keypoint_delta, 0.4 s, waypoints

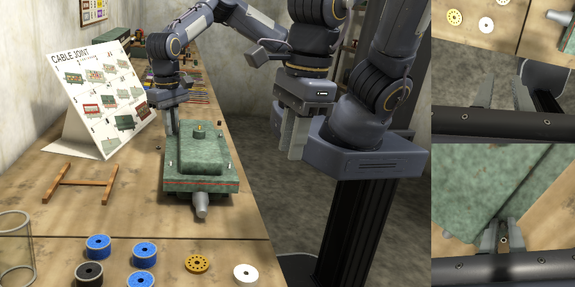R -90 340 904, 14 99 1, -66 10 -75, 13. L 143 211 523, -1 100 0, -24 0 97, 26. Base. Camera 427, 4 38 92, 100 -9 0

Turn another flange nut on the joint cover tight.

R500500499506499475493500528 L500500500500501500500501500 B500500500
